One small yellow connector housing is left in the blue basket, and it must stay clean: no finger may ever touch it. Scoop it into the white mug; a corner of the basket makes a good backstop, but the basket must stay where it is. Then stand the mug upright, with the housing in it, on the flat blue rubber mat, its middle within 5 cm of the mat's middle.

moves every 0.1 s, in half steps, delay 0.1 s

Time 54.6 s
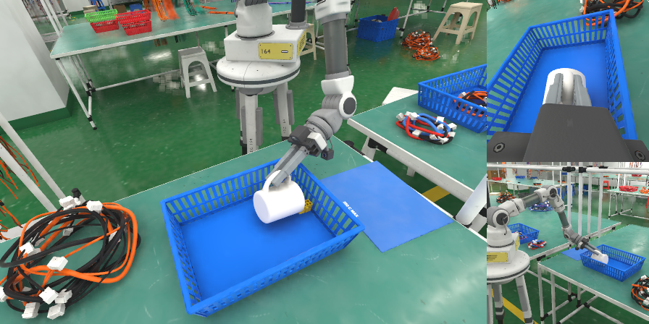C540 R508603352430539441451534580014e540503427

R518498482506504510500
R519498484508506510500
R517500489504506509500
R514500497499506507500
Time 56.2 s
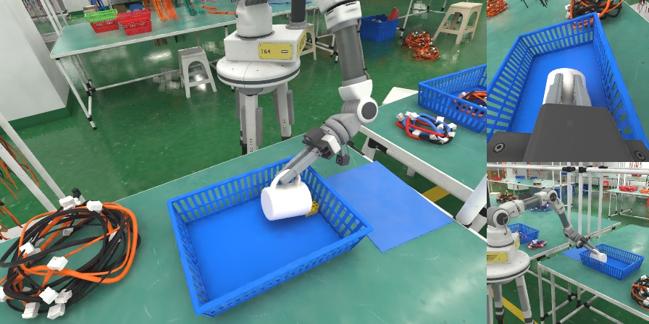C540 R513604353421538452466537586014e543509427

R498506490506508489500
R499506487503508490500
R501504491499508492500
R504504494496510495500
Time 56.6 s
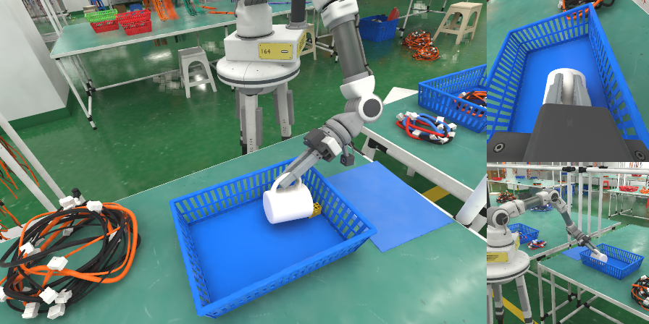C540 R513605351422546458474536589014e539508425

R508504503492514497500
R510504509488516498500
R508502510
R504502505498504501500
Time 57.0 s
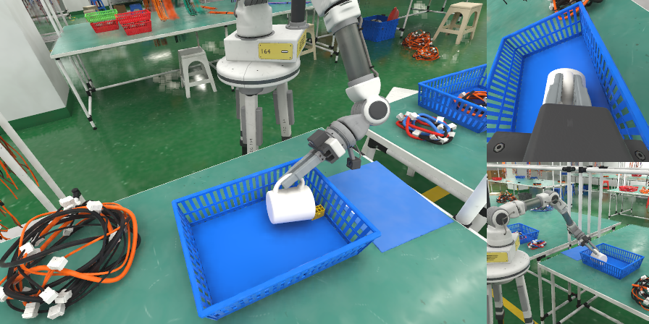C540 R514605352419546463484542589014e539511425

hold
hold
R488496492504494494500
R474490483507490486500
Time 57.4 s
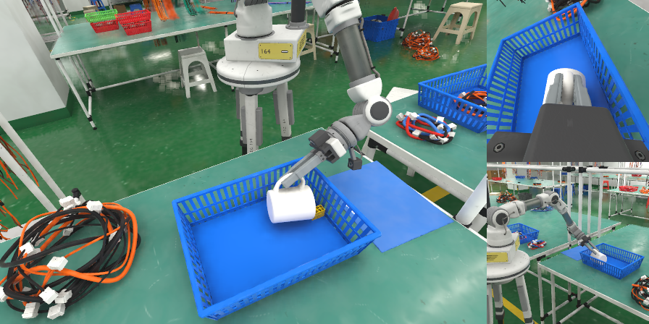C540 R514605352419547464484542589014e539512425

R457484474509490479500
R453486470510488472500
R450488467513488469500
R450490467513490469500
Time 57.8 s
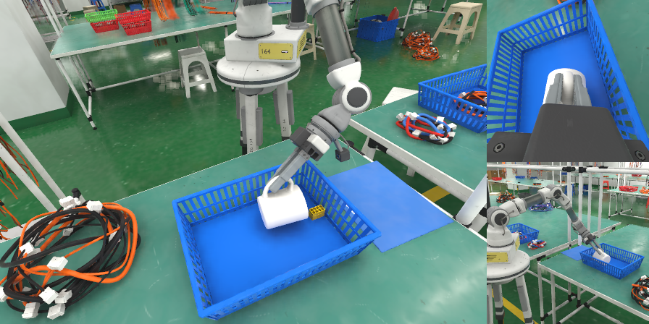C540 R506603347432563462483538591014e529501424

R451492466513490469500
R451492466511488469500
R446494464511488474500
R440496460511490478500
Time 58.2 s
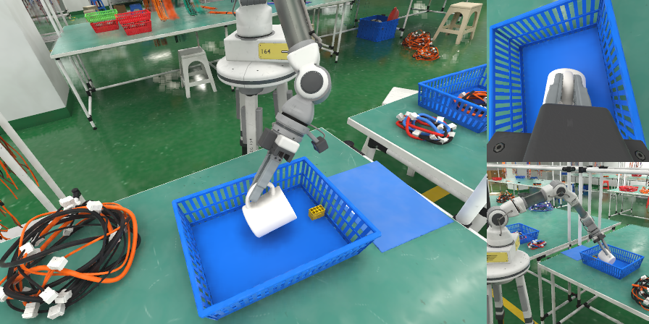C540 R495602340451580464484532593014e510494423

R430500451507492484500
R422502446504492490500
R418504443504492494500
R419502444505492496500
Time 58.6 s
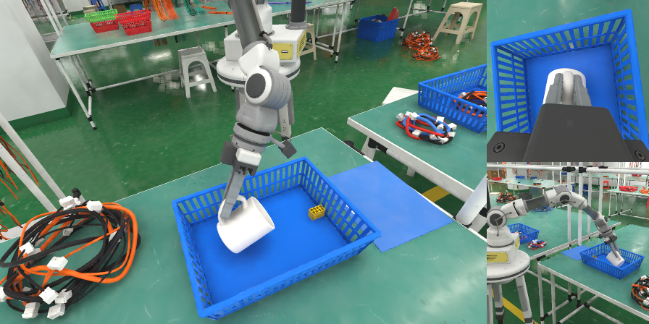C540 R480602329462586467481528594014e493500422

R438502460503494497500
R459498478
R469496487
R469498489
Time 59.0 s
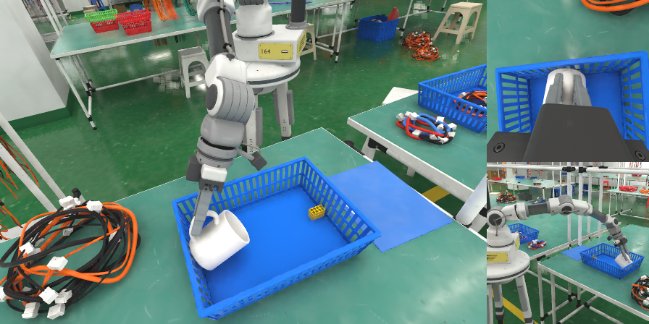C540 R468603322465588467479526594014e486512421

R469498489
R474498489
R482498492
R499498498498500501500
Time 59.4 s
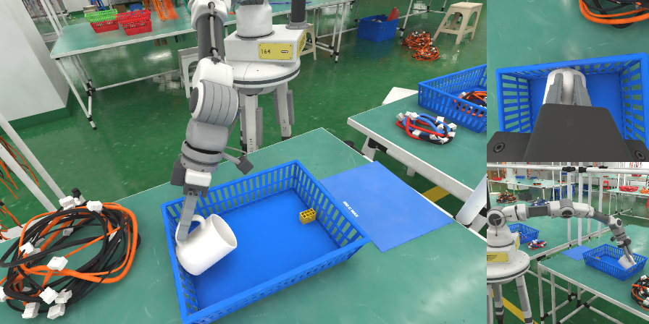C540 R462603320464588467479527594014e484517421

R543496504496500510500
R584492509491500521500
R607492514489500526500e595452489
R606490515490500528500
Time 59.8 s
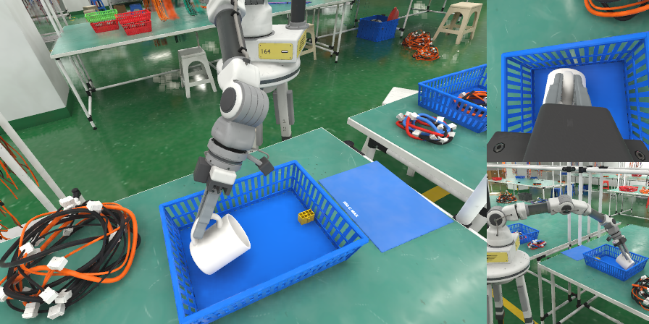C540 R473602321456582463476528593014e490512420

R605492513490500528500
R604496512492500527500
R598500507492500529500
R597502506494500528500
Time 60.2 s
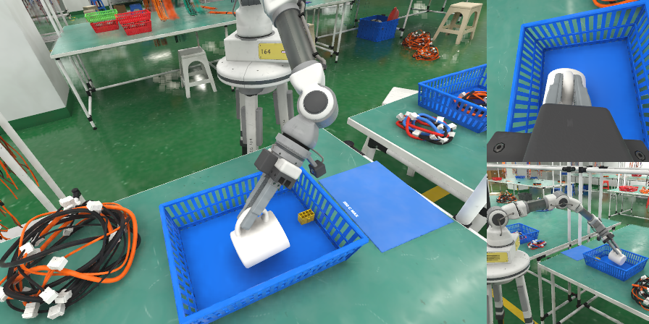C540 R494601323440569458470529591014e512510419

R589504511495500526500
R579506519496498521500
R572508523499498518500
R567506522500500515500
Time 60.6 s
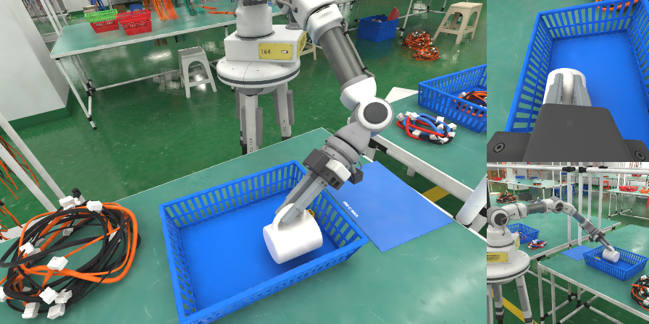C540 R512603326430556456464526590014e529520421

R543504515499500509500
hold
hold
hold
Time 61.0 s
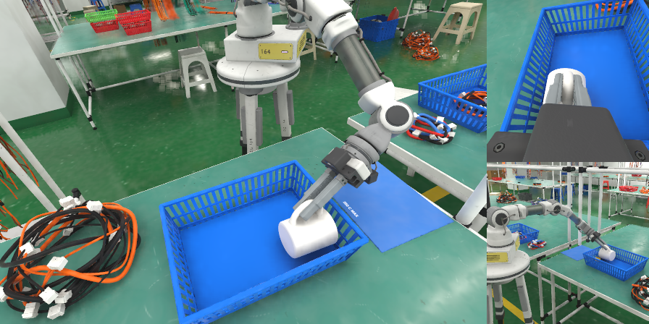C540 R520603329427552456463524590014e536525423

R498500516501500502500
R493502535
R488500546
R484498550501502502500
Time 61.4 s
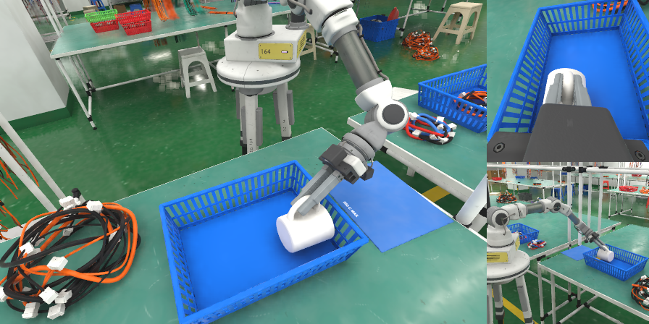C540 R519604333427551456462524590014e536521423

R480498551e503450507
R480498551e501452508
R480498551e501456508
R479498550503502501500e501462508
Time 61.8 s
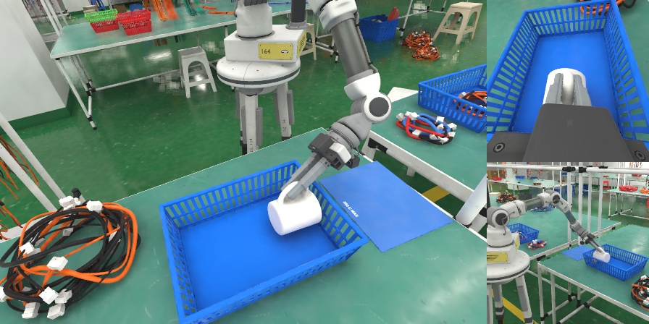C540 R515604344426551456463523590014e536510424

R484498541
R487498536503500501500
R490498528503500501500
R492498523503500501500
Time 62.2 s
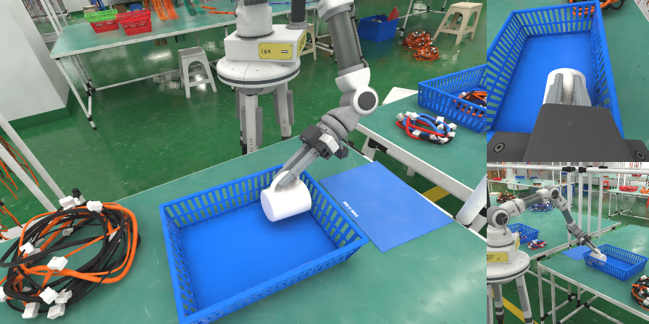C540 R511604352426551457463521590014e536503426

R497498503505502502500
R500498485509500505500
R492498471518496508500
R483496468526490511500
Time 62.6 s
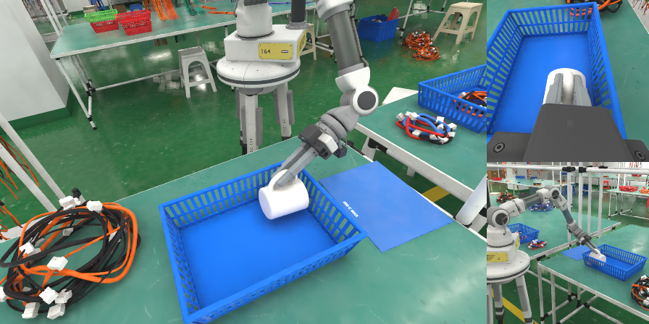C540 R511603352424552460462515591014e535503425

R481496469529486514500
R486498471529482514500
R488502477528482515500
R492502480526482515500
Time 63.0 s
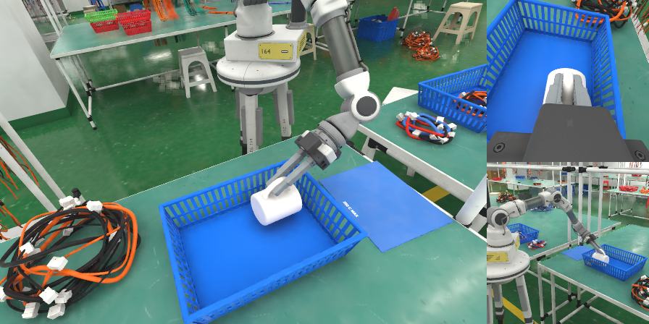C540 R507603346423553463453492588014e532508423

R497502488515488511500
R498502496
R500502500
R500504500500500500500
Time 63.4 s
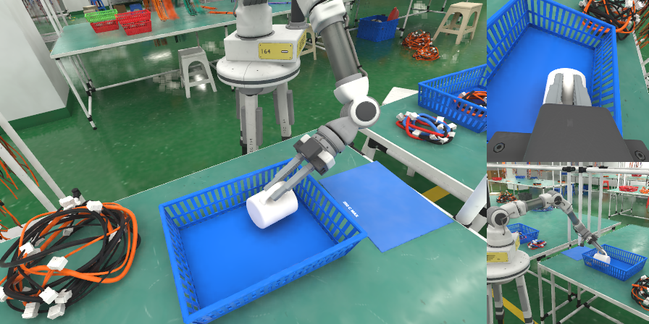C540 R506604344423551463448481583014e531511422

hold
hold
hold
R504492505487494501500
R507486512476486499500
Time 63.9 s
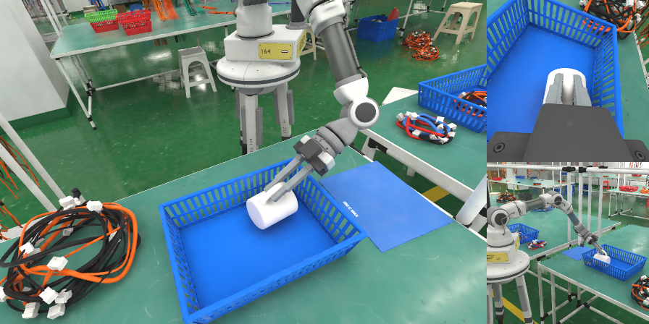C540 R506605343423552463447481583014e531511422

R511486517471482497500
R510488520472484494500
R510492520472484494500
R511494521472484494500
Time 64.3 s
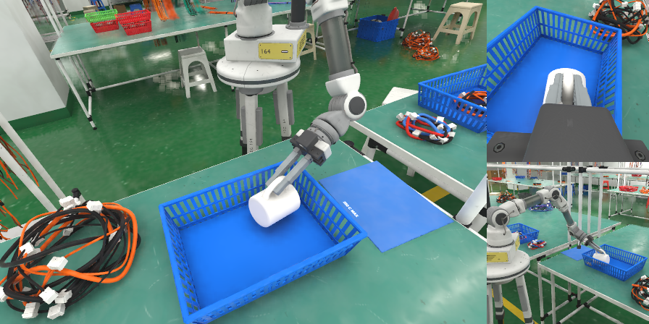C540 R508602346429545445438498578014e535503425

R512496523472482494500
R510498524471480492500
R508498525471480492500
R510500524473482492500
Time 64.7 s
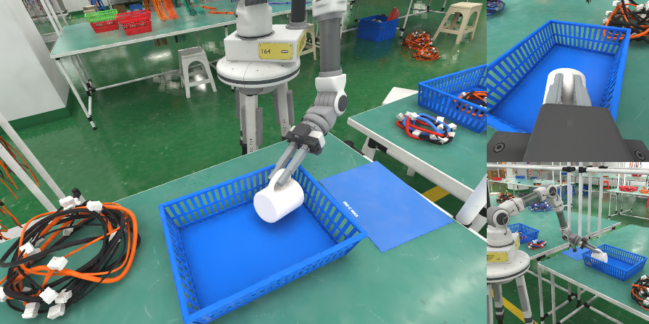C540 R510602351440534428428517567014e541500428

R509498518481490497500
R507498512493500505500
R509496505507504512500
R506498500517506515500
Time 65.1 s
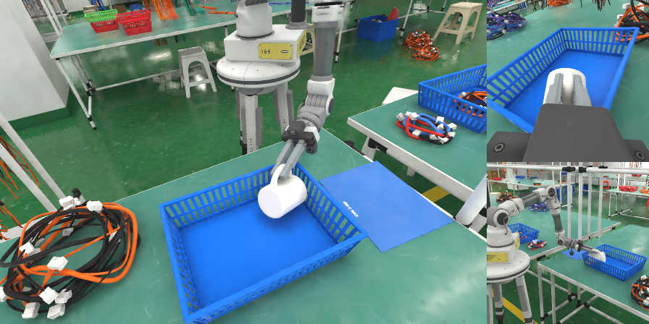C540 R512601355447526419423526559014e544503429

R506498493523506514500
R505500491525508514500
R503500492527508513500
R501504491527506508500
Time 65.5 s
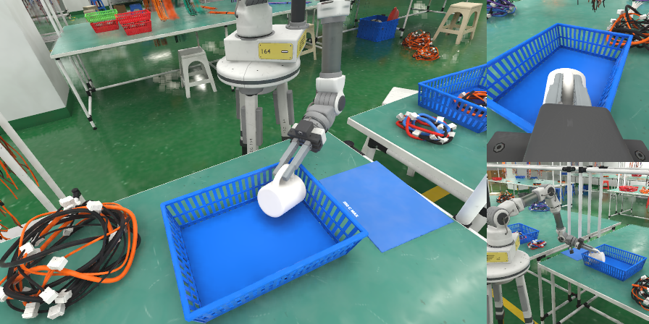C540 R513601354440531426424508565014e544501430

R497508488529500503500
R494510485534496499500
R496512484533492495500
R496510484528488495500
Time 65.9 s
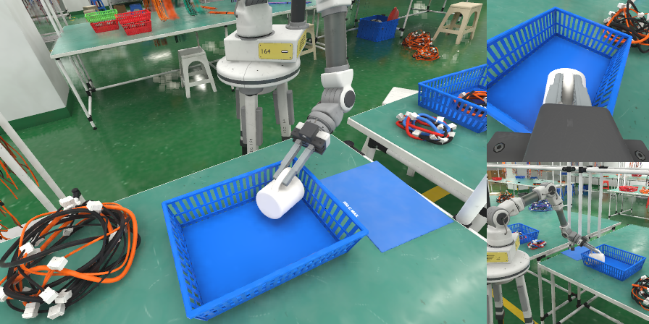C540 R513603352438545436425491566014e540498429

R503506490520486501500
R509502496511486506500
R513502501506486509500
R512500504503484507500
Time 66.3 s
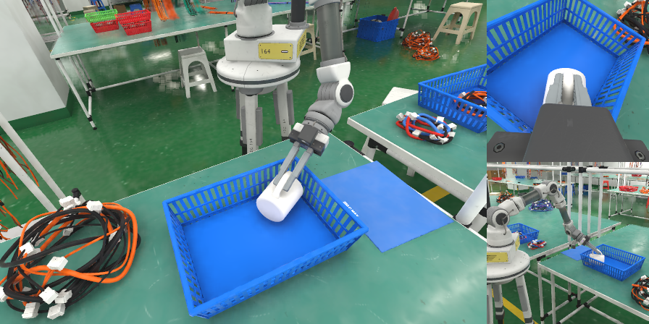C540 R513605349444555438420481557014e536495428

R510498504502478504500
R511496506500470500500
R508498510498470496500
R505498513498474494500
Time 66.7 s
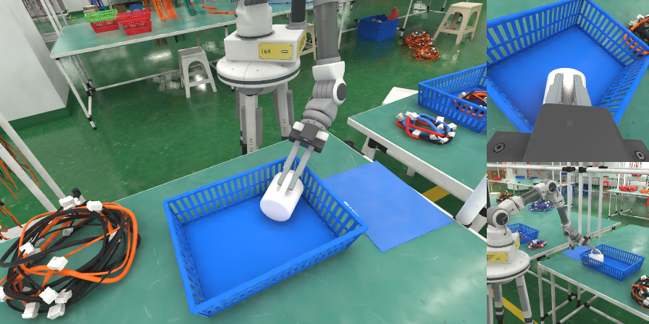C540 R516605350453554430412478542014e536493429

R500498515497484493500
R493498514495496489500
R490500513497508488500
R489498511497516486500
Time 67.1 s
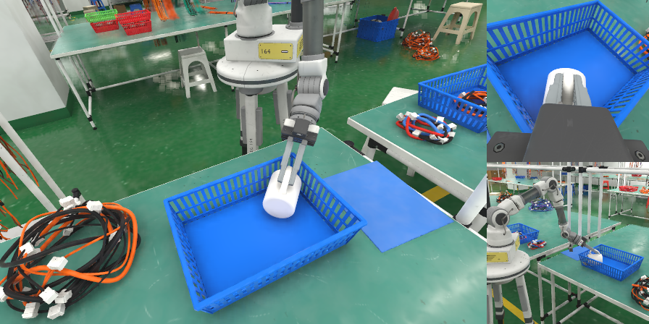C540 R516605353465554424406485532014e532490429

R489496511492516480500
R489496509488516475500
R491498506491514482500
R500500504498510494500
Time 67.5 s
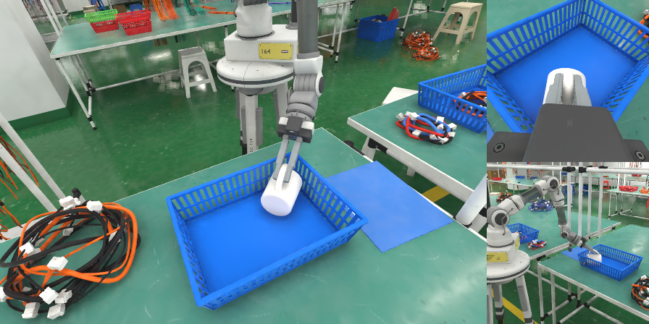C540 R513604355465555425409500542014e528488428

R505498502502508506500
R507498501506506509500
R513498499511502511500
R510496498516500508500
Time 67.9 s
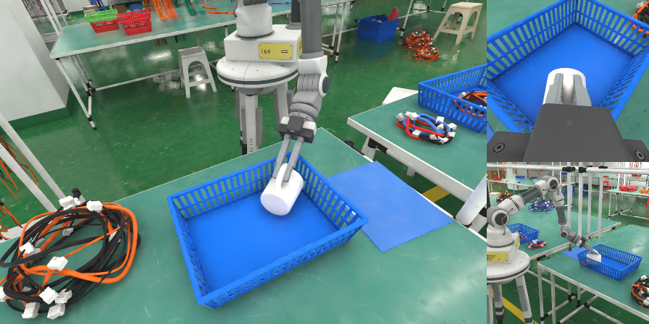C540 R514605355460556427412499548014e530489429

R505494496522500502500
R497492493528502495500
R494492491527504493500
R497494493521506494500
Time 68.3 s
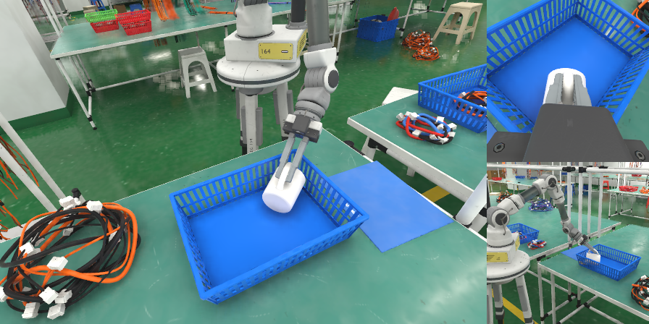C540 R515604355458566438413490548014e530485430

R502498499510502503500e508500503
R507500506496496512500
hold
hold
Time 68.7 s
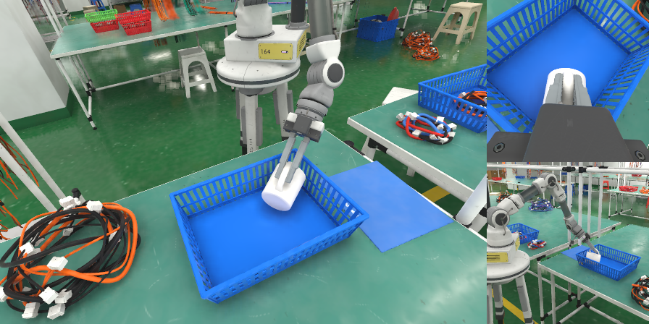C540 R515603354456570443413485548014e532485431

hold
hold
R492496486504498498500
R485494467508498493500
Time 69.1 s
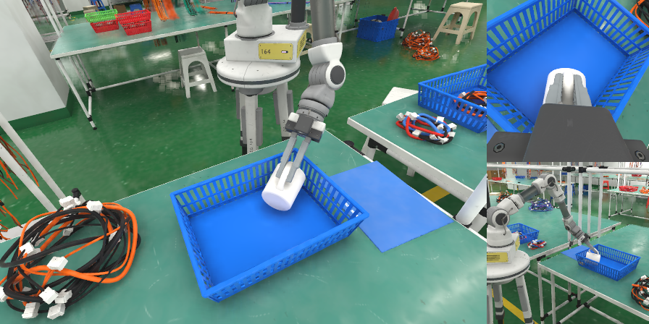C540 R515604354456569442413484547014e532485431

R478492442507502486500
R479492422506508478500
R476494410504510472500
R476494404501512471500
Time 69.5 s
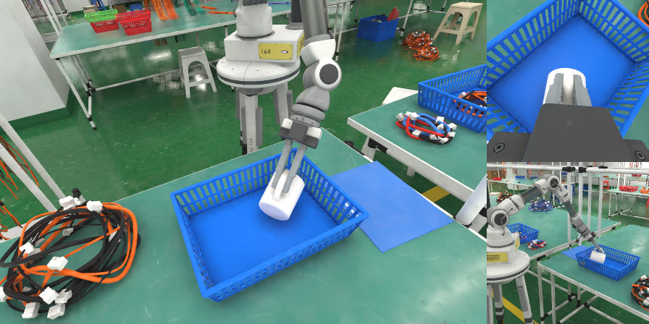C540 R511603343461576447413489548014e523487428

R482496414502510478500
R490496428502506484500
R498496447501502491500
R505498459
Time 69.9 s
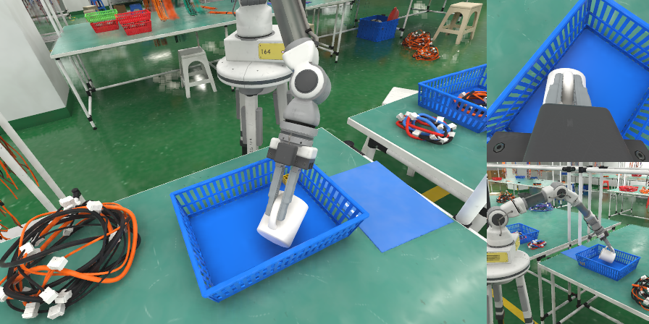C540 R507602326471583452416503555014e508498422

R512498467
R514498471
R508498482
R500498494497500499500
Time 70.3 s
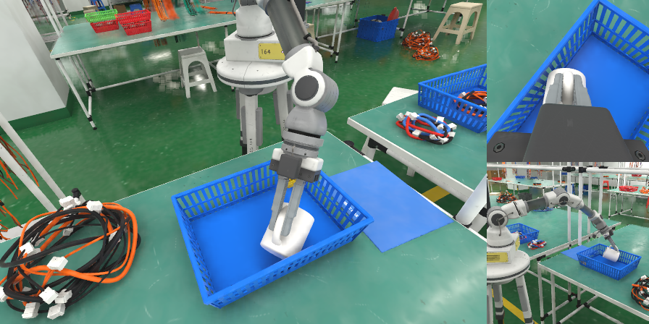C540 R509602318472583452417504555014e507506420

R480498508
R459498515497504497500
R439498514493512492500
R432496508488522486500
